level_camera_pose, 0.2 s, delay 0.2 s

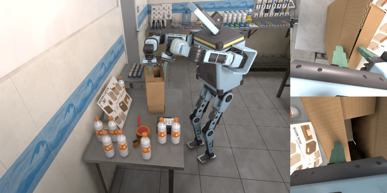R -6 717 1428, 0 100 -1, 100 0 5, 0. L 111 682 1419, -34 94 -2, -94 -34 -4, 0. Base. Camera 1044, -4 56 83, 100 7 0
R498679607500600499600500505000 L528670605466594498406466496000 B500500500

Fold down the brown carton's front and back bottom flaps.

R498681607
